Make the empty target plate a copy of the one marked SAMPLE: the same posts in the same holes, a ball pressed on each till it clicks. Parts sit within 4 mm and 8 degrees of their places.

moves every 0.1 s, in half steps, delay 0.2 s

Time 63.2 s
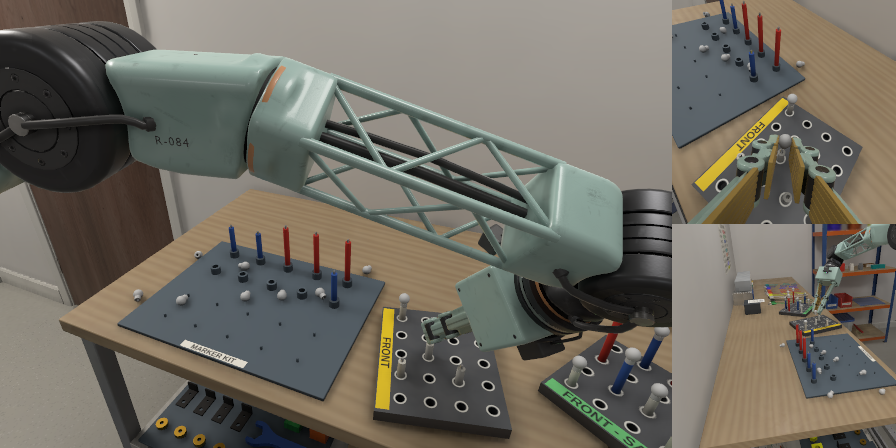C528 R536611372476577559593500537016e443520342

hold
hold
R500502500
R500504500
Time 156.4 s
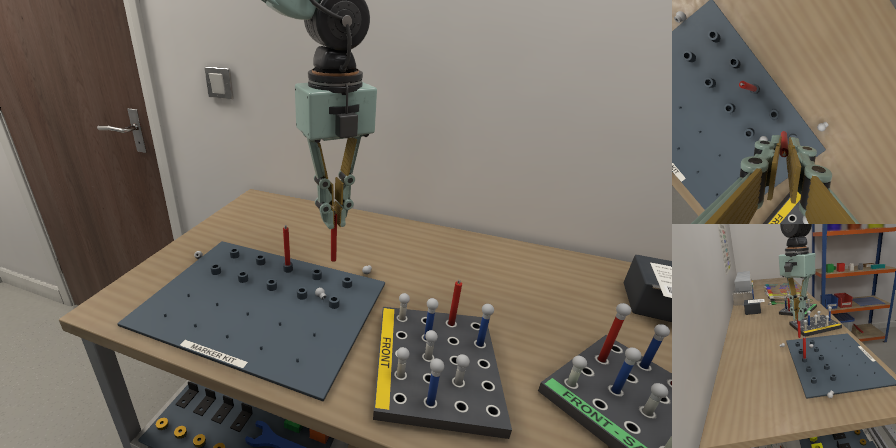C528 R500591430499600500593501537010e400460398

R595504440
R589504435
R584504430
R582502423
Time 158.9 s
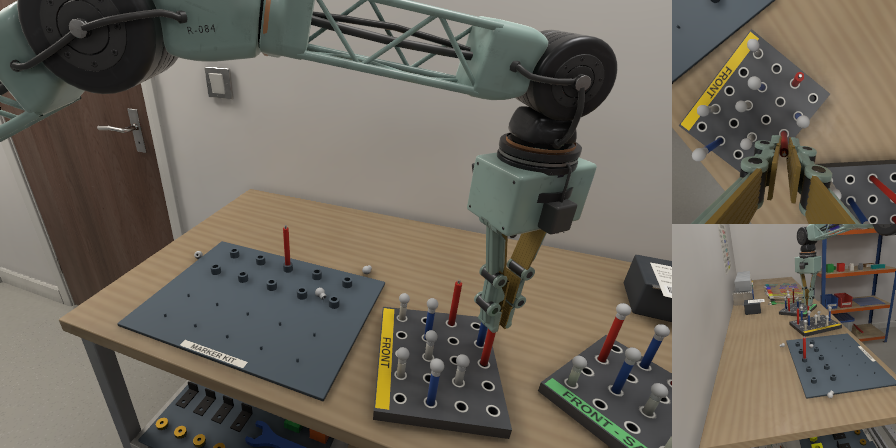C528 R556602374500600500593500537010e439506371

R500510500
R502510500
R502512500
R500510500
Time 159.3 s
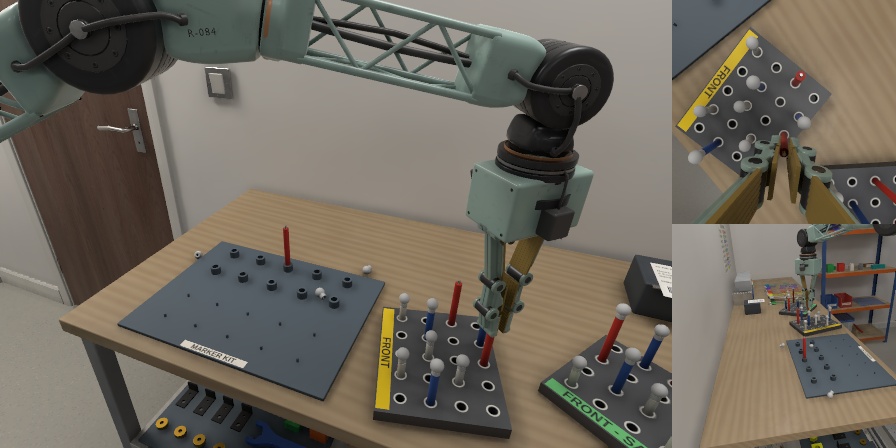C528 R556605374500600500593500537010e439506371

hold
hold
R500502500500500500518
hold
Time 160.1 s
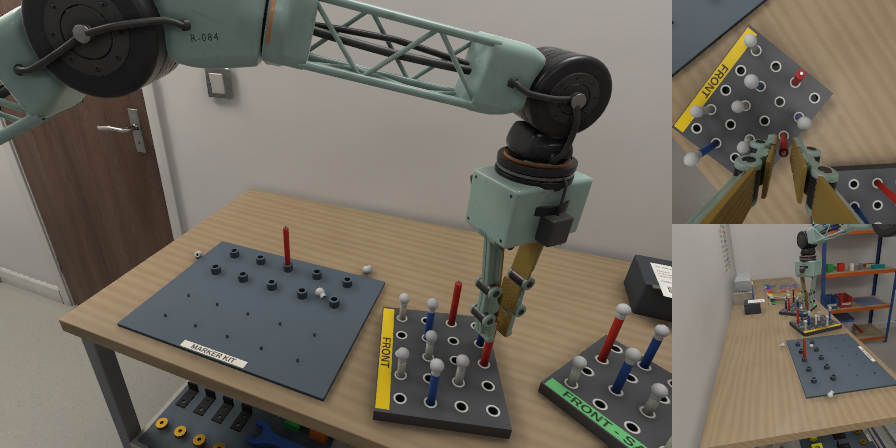C528 R556607374500600500593500537028e439507371

R500494500
R500472500
R497450503
R488442510
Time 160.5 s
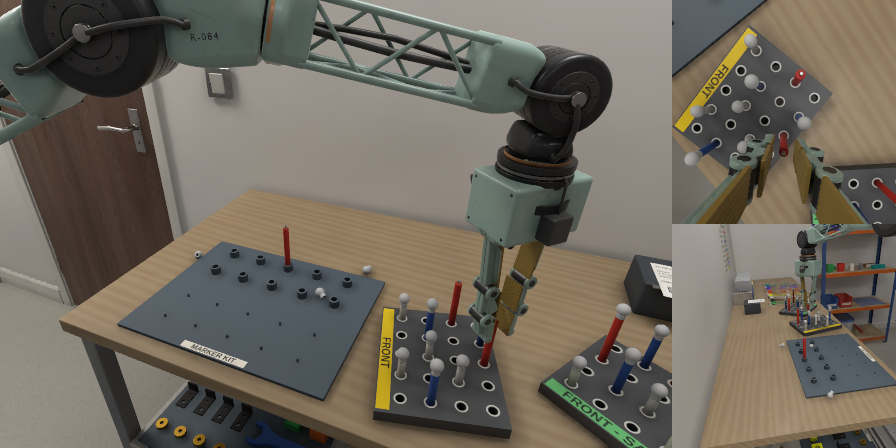C528 R556604374500600500593500537028e439506371

R475450521
R450462541
R431470557
R419476564
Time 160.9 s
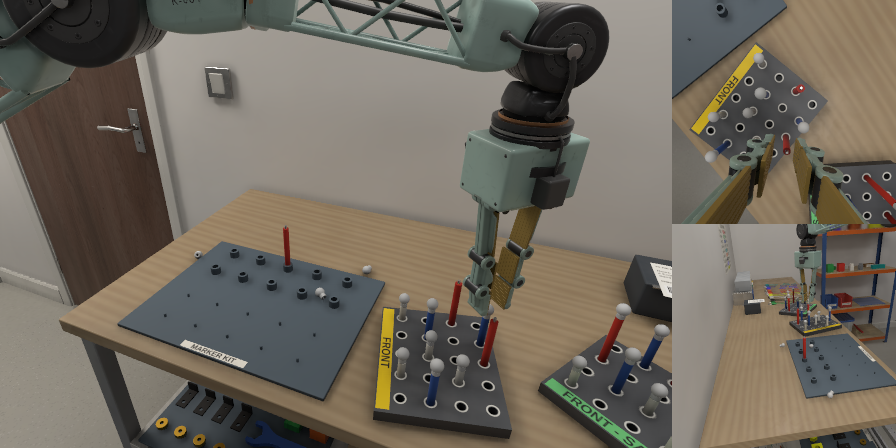C528 R552594377500600500593500537028e435500372

R416486568
R414492570
R416492570
R416494568
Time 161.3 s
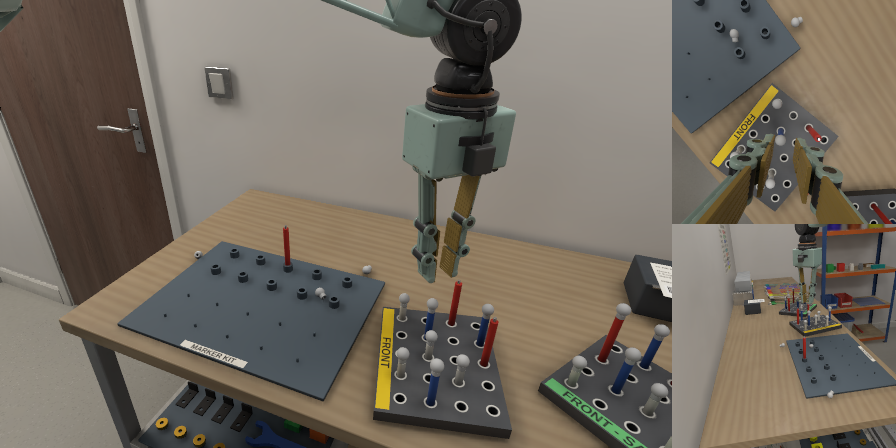C528 R534591392501600500593499537028e421479380

R416494568
R416496570
R416496570
R416496570
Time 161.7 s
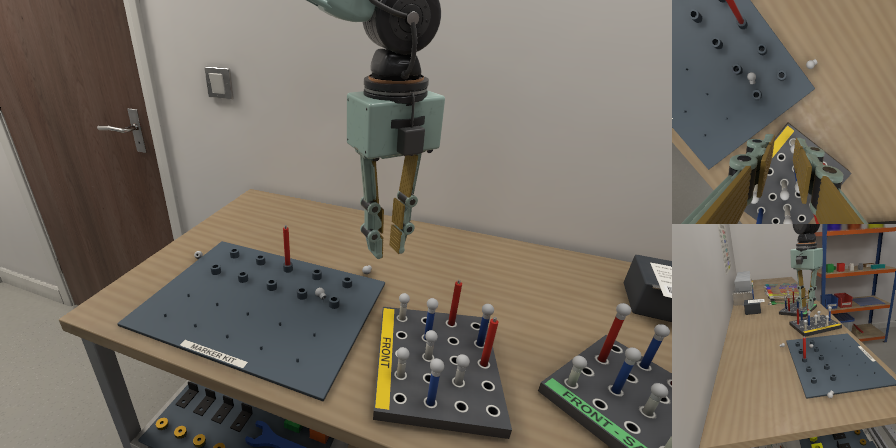C528 R513590409502600500593499537028e404461389

R416494570
R418494570
R418498568
R416502568
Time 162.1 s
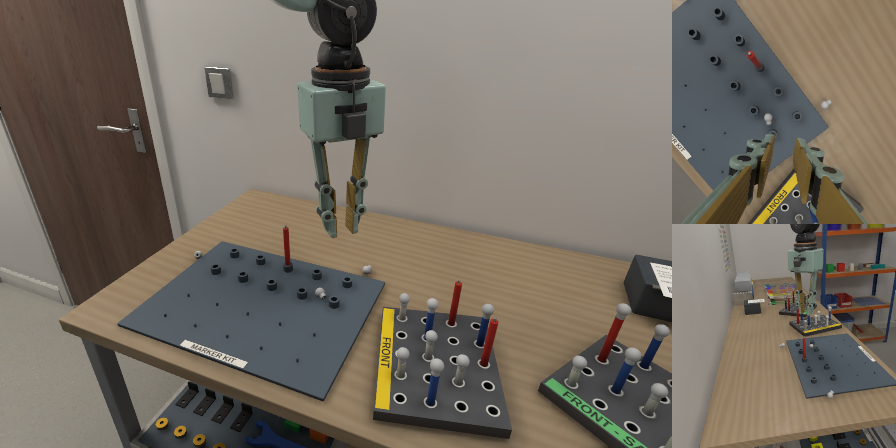C528 R496589422502600500593499537028e394454394

R418506566
R427514562
R440520551
R462526535
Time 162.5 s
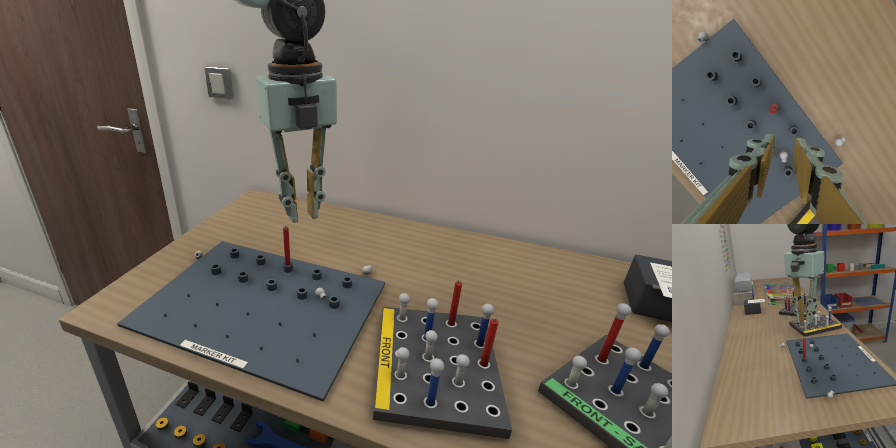C528 R476590439502600499593499537028e380445402

R480528518
R494524507
R500516502
hold
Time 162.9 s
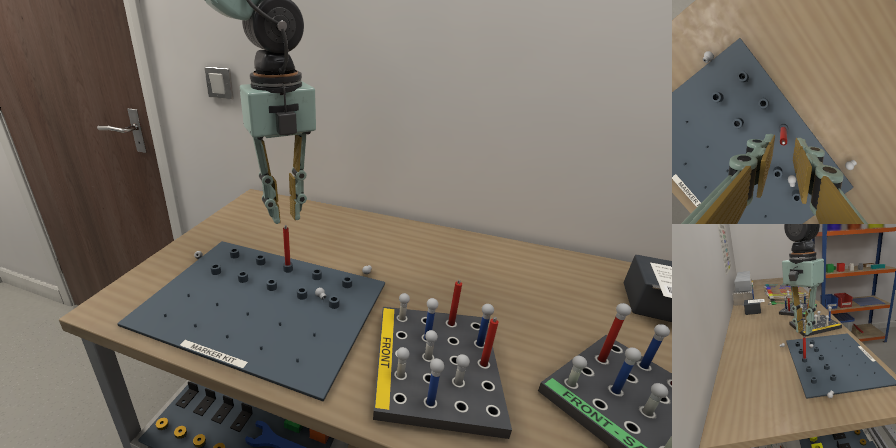C528 R470596444500600499593500537028e379446405

R500502500
hold
hold
R500514500
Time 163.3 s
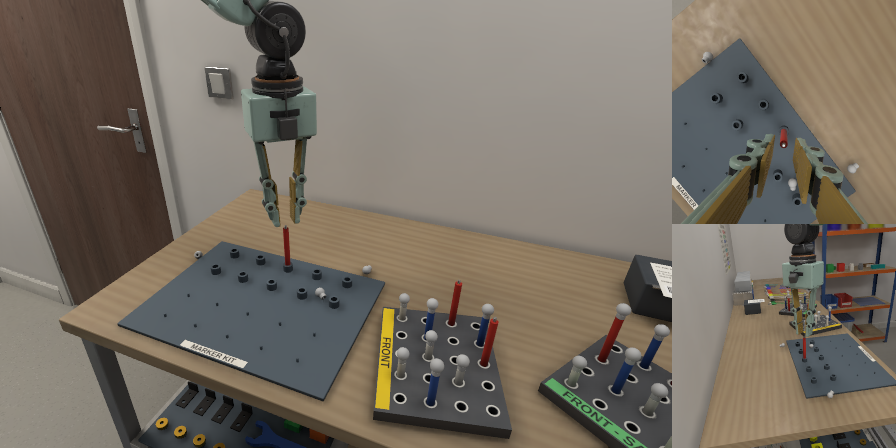C528 R470597444500600500593500537028e380446405

R500526500
R500534500
R500530500
R500524500
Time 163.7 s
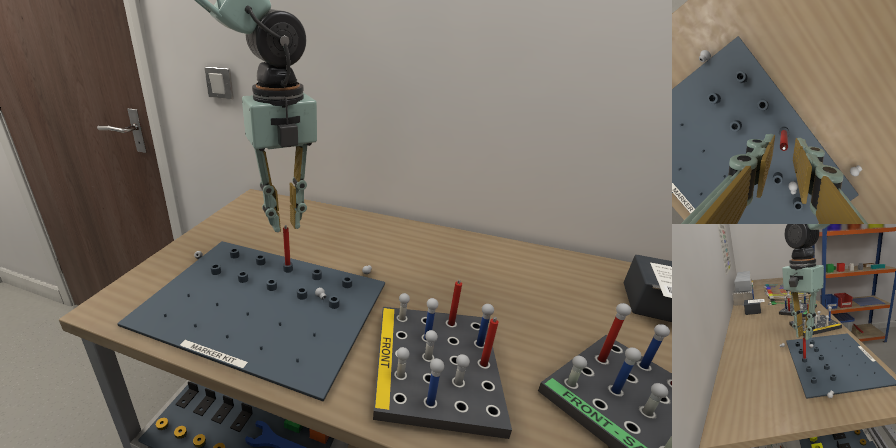C528 R470602444499600500593501537028e382448406

R500518500
R500510500
R500506500500500500472
hold
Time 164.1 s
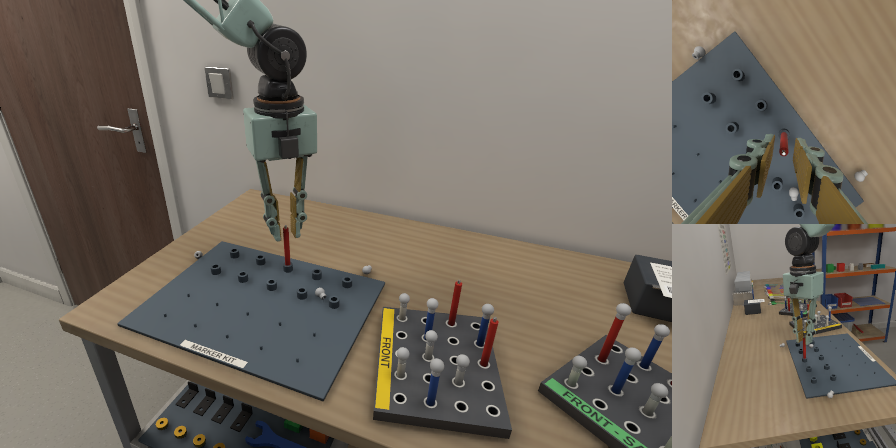C528 R470605444500600500593500537028e384449407

hold
hold
hold
hold
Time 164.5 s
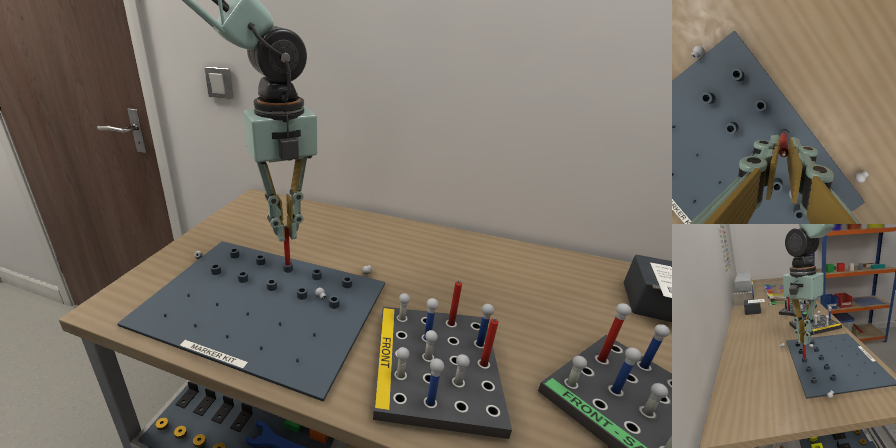C528 R470606444500600500593500537011e384449407

R500496500
R500474500
R503448497
R514440484
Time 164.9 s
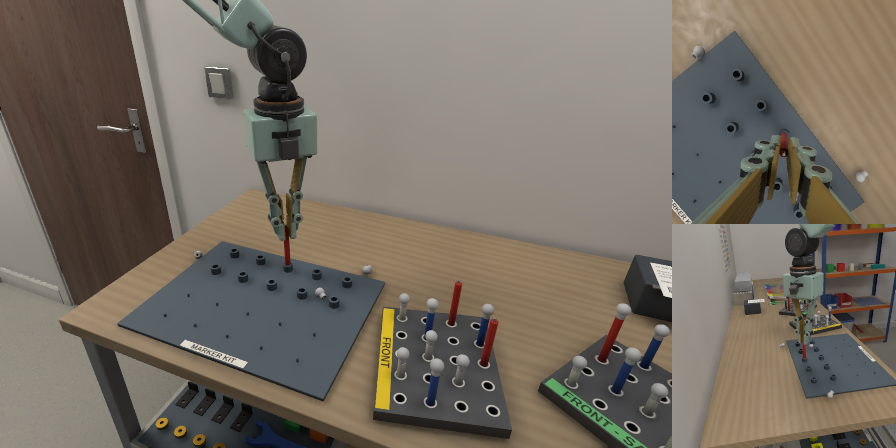C528 R470604444500600500593500537010e383449406

R529448467
R553460442
R572468419
R583478407500500500500
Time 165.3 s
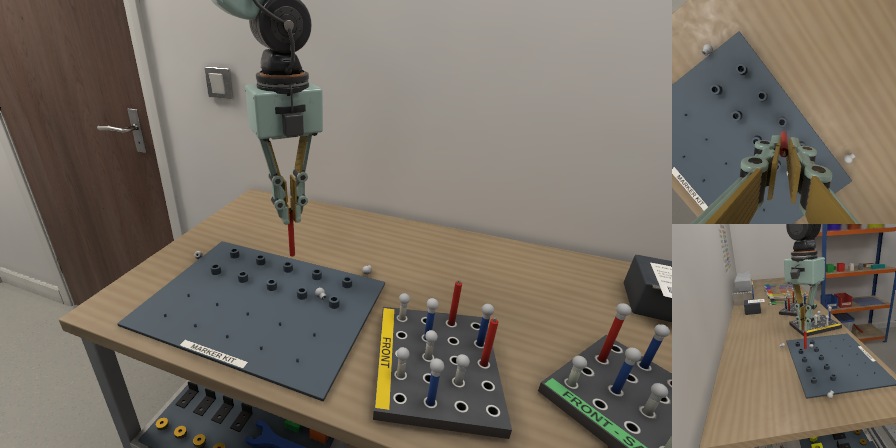C528 R476592437500600500593500537010e382446401

R588484404
R588486402
R589490400
R589488400
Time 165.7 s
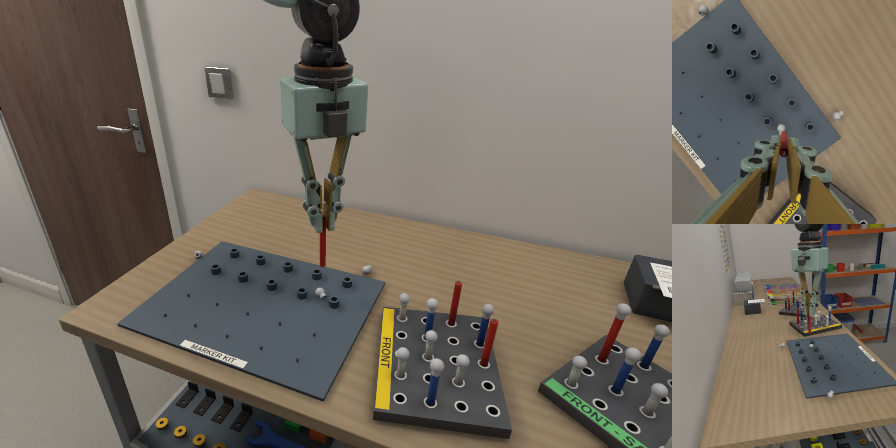C528 R495587416499600501593501537010e392452391

R588490402
R588490402
R588490402
R586490402
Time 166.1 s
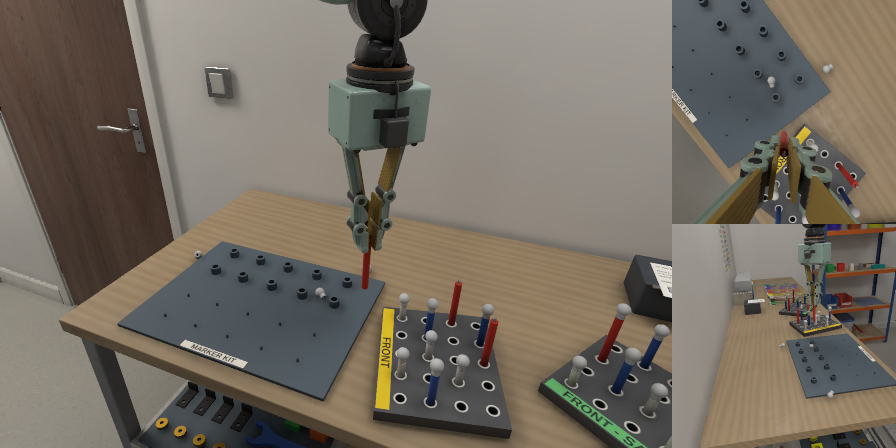C528 R514584395498600501593501537010e405461381

R587492400
R589496400
R588502402
R588518404
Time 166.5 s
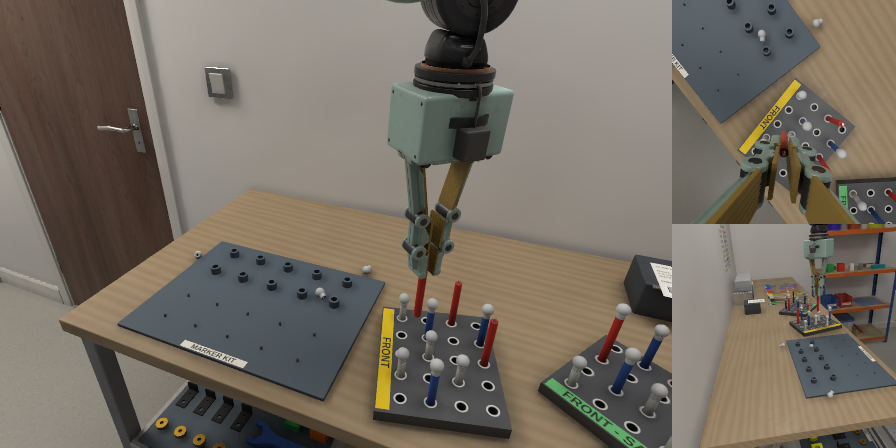C528 R533582374498600501593501537010e418475370

R581538409
R562560431
R543572454
R523566476
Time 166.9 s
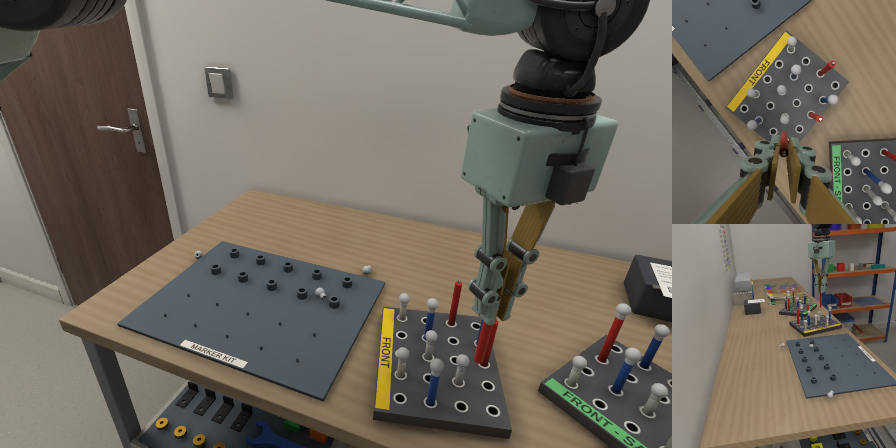C528 R549588355498600502593501537010e433496361

R511552488
R503530497
R500518498
R500508500
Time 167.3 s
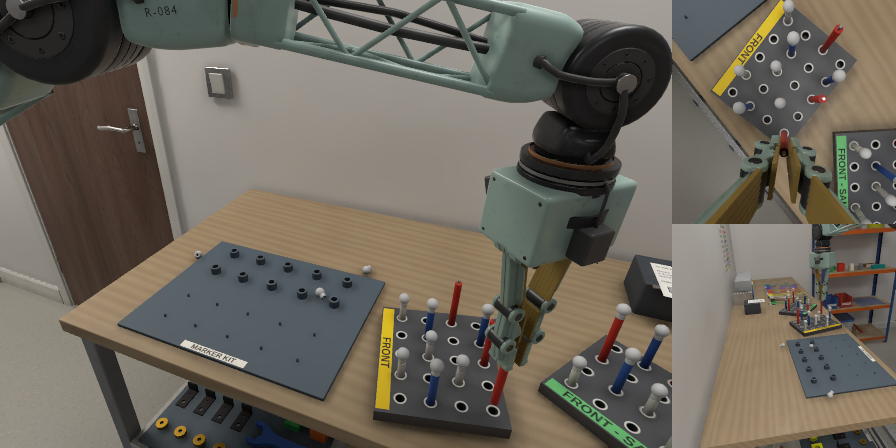C528 R552599352499600501593501537010e436501359

hold
hold
hold
R500502500
R498506500
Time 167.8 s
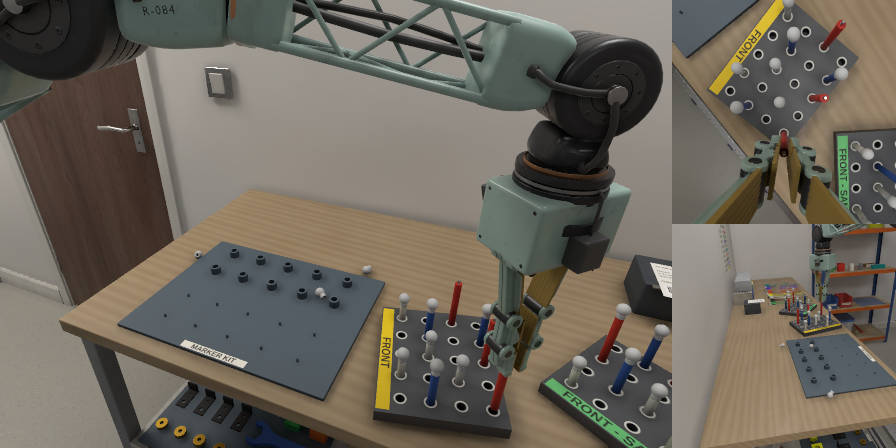C528 R552601352500600500593500537010e436500359

R498508500
R500508500
R502510500
R500512500
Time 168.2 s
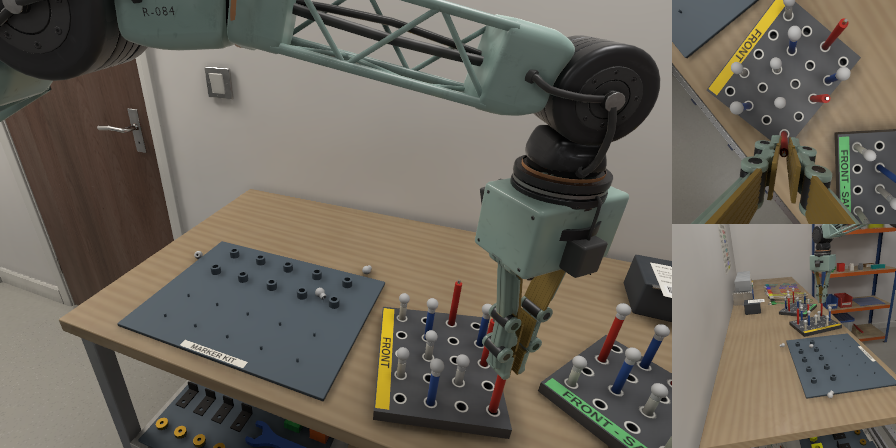C528 R552602352500600500593500537010e436500359

R500510500
R500510500
R500512500
R500512500
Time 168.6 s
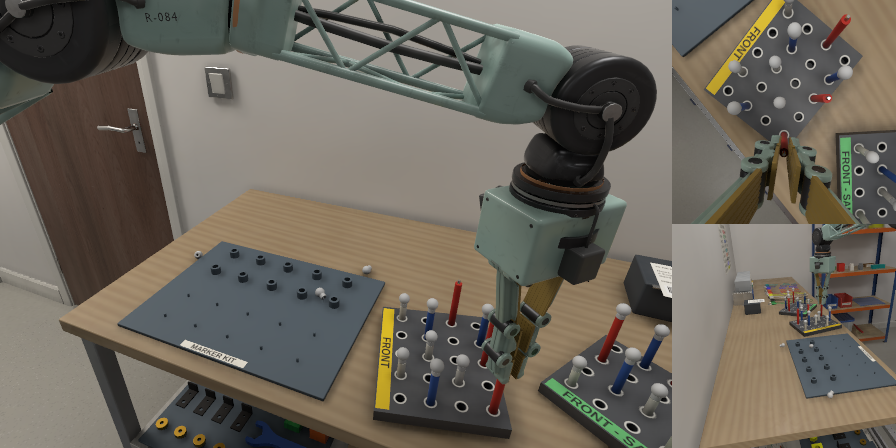C528 R552605352500600500593500537010e436501359

R500506500
hold
R500502500
hold
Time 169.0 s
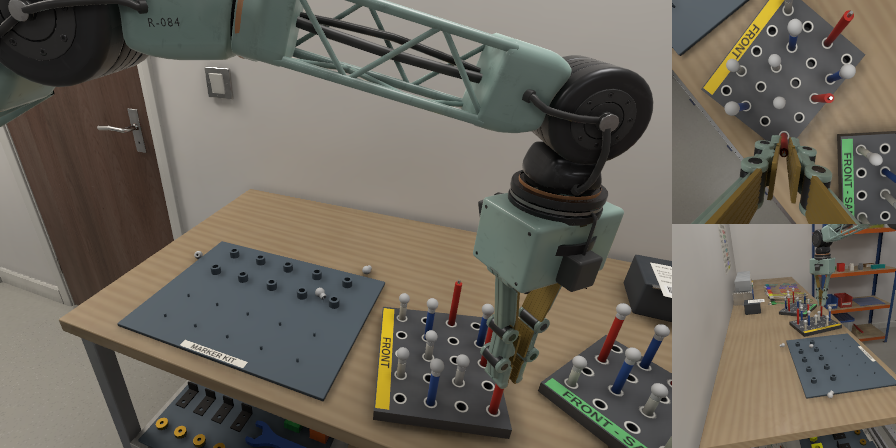C528 R552606352500600500593500537010e436502359

R500502500500500500518
hold
hold
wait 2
R500498500
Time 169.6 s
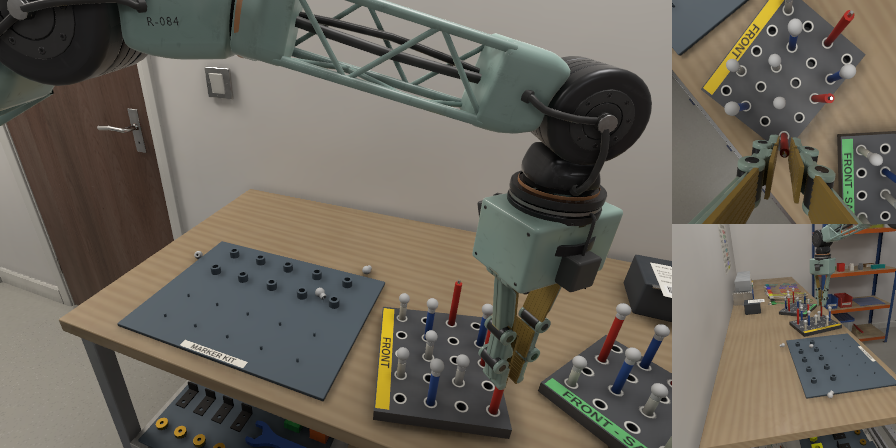C528 R552607352500600500593500537028e436502359

hold
R500482500
R500456500
R492444509498498500500
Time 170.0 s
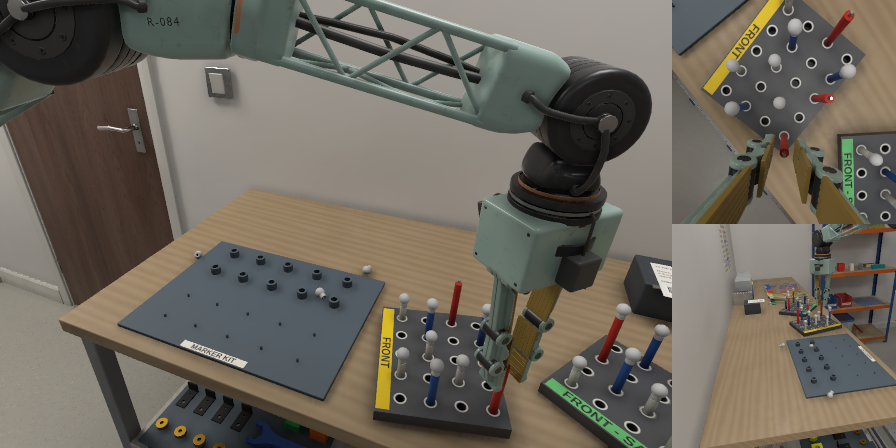C528 R552606352500600500593500537028e436502359

R482452519497496497500
R466470536493494496500
R450484553489492494500
R441498567486488491500
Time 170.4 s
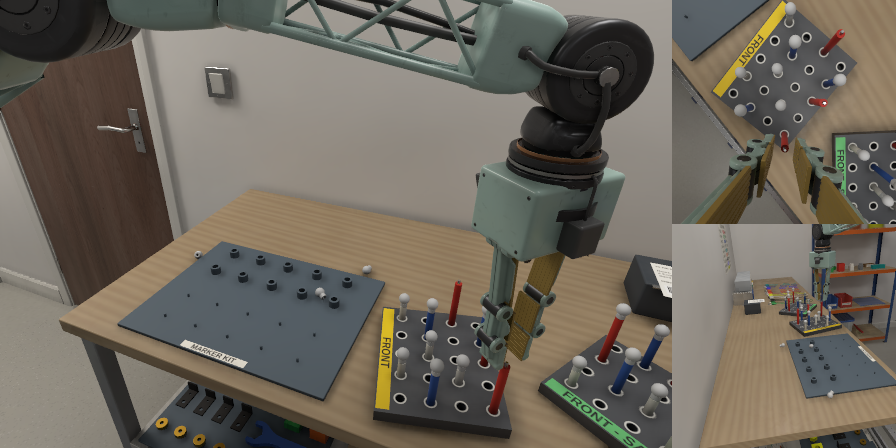C528 R550596355502600499592499539028e430491363

R428506577484488490500
R418514589484488490500
R412518596482486490500
R410520595482484490500
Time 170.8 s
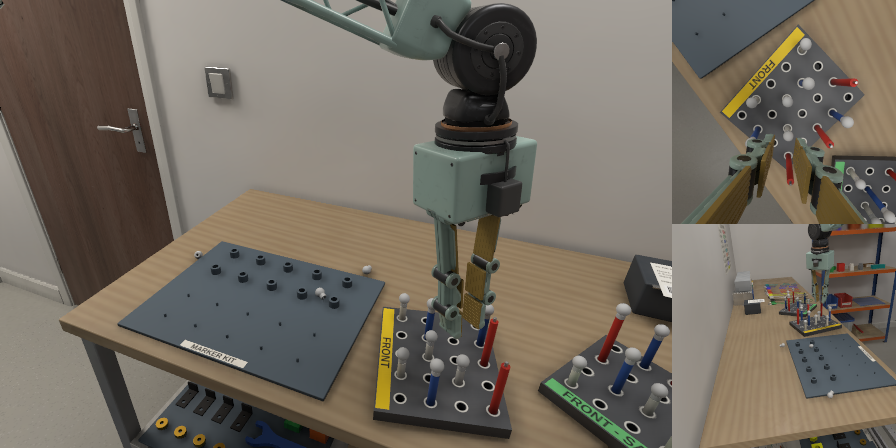C528 R538596368508599490589497546028e418475372

R413522594480482490500
R413524592480482490500
R413524594481484492500
R413524592481486492500
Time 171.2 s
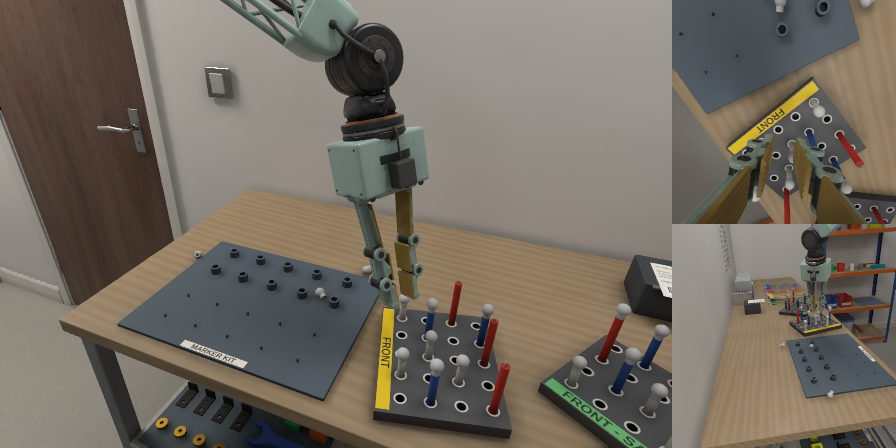C528 R518601388521595478582495557028e401459389

R415526592483486492500
R417530591485486493500
R424534580487488495500
R438540569489492496500
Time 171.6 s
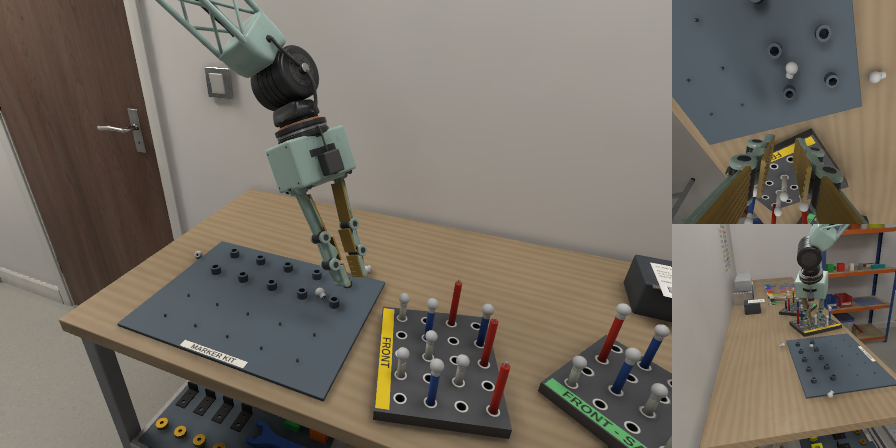C528 R497607412534588467573497568028e387452409

R460542543492496498500
R481540521498498502500
R495530503
R500518498
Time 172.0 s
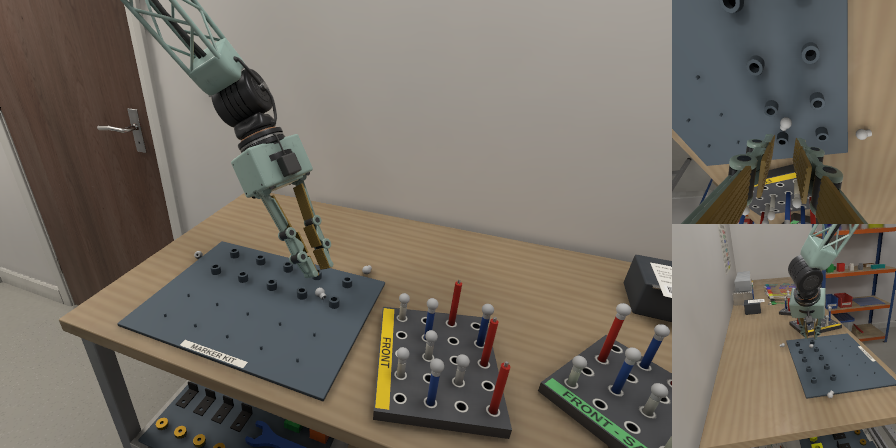C528 R485614424541583462569499573028e384454419

R503508497
hold
hold
R500500500
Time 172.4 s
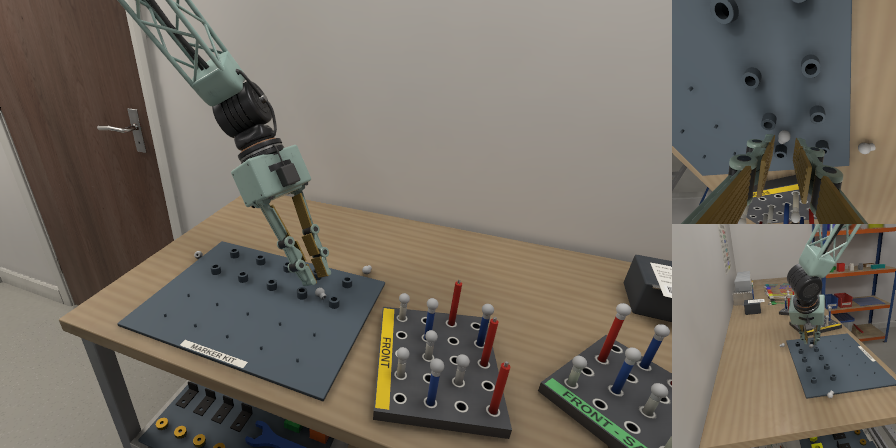C528 R485619424540584463569500573028e387456420

R500502500
R505510497
R510518492
R511522488
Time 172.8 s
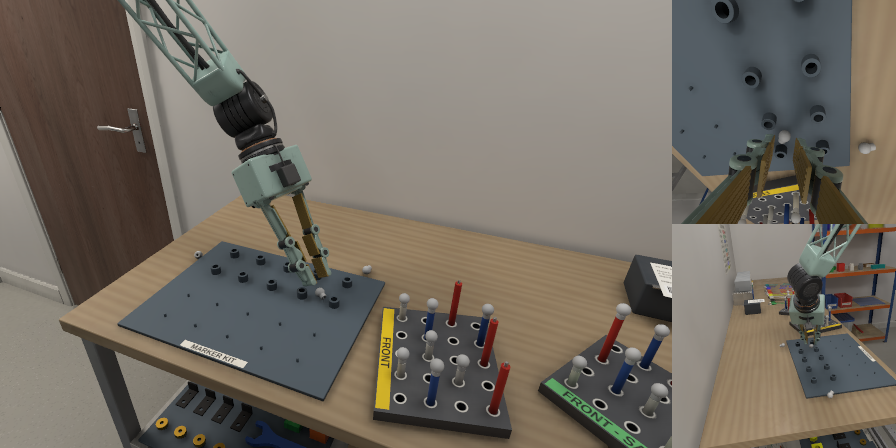C528 R485619424540584463569500573028e387456420

R510520490
R508516493
R505512495
R503508497
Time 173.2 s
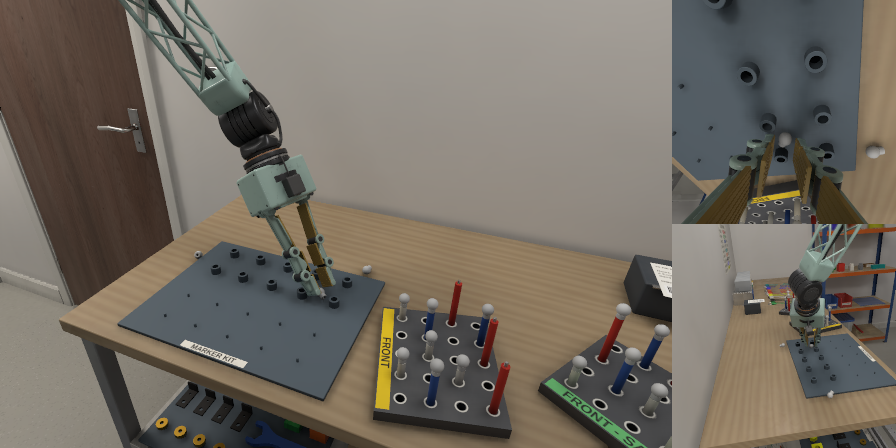C528 R488624422539584463569500573028e391459420

R502504498500498500472
hold
hold
hold
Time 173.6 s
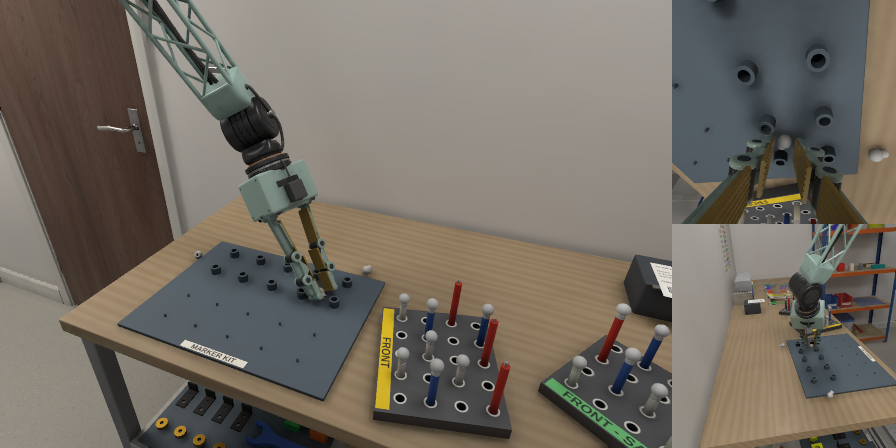C528 R488625421540584463568500573028e392460420

hold
hold
R502498500
R504478499502502500500
R507458495507502504500
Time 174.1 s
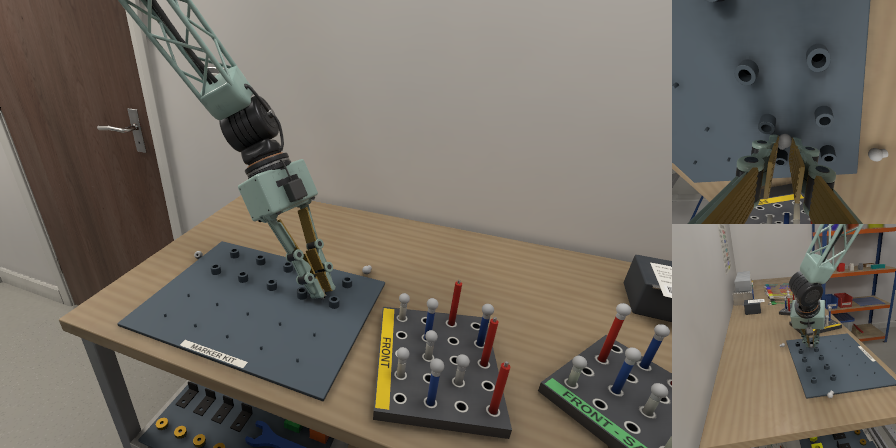C528 R488625421540584463568500573016e392460420

R516454491516504510500
R528464485526504514500
R534472483529504516500
R534474483532504515500
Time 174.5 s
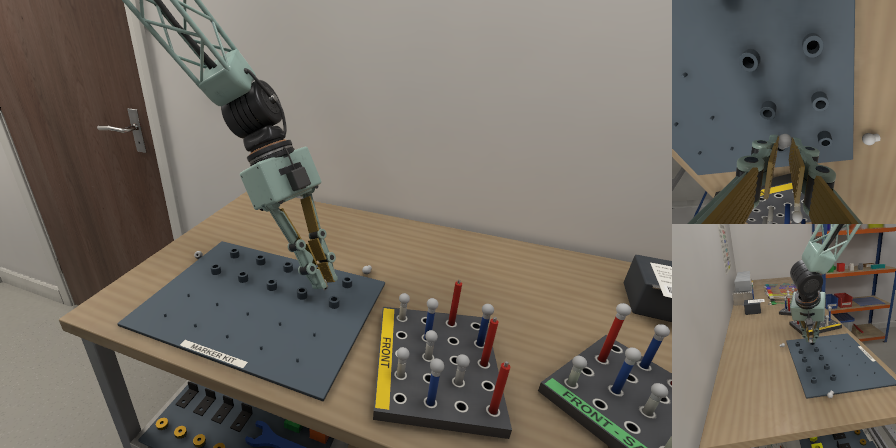C528 R491617420536588469570497571016e389455411

R538476484534506515500
R545476479534506515500
R554474475534504515500
R564470471535504516500
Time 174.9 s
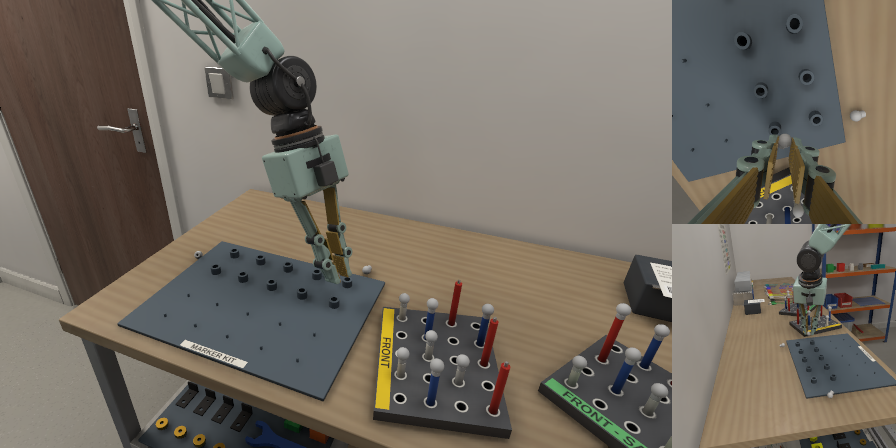C528 R498611416524596487574491567016e394454398

R573468466541506517500
R582470462547508520500
R586468459550508523500
R586468461549508521500
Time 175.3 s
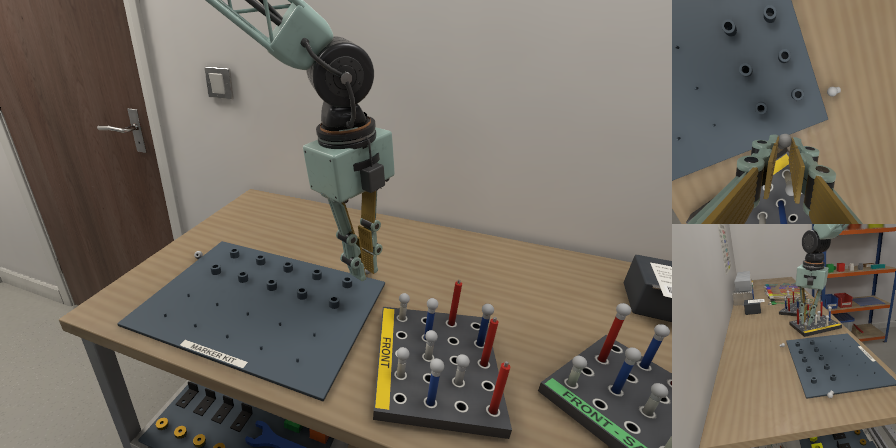C528 R510606411512599508578486561016e402459387

R584470463547508518500
R577476467544508515500
R568482469542508515500
R559486474540508515500
